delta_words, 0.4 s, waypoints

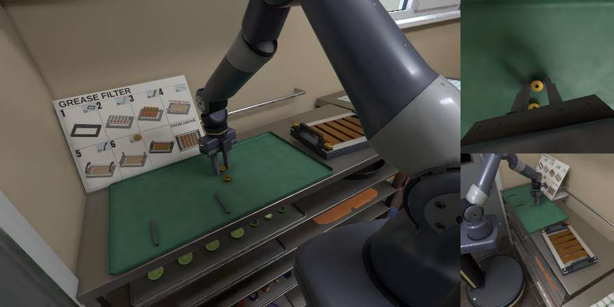R -68 397 567, 0 100 -1, 74 0 67, 33. Base. Camera 417, -5 52 85, 99 10 0

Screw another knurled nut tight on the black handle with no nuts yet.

R right 0 tipaway 0 close 21 B500500500
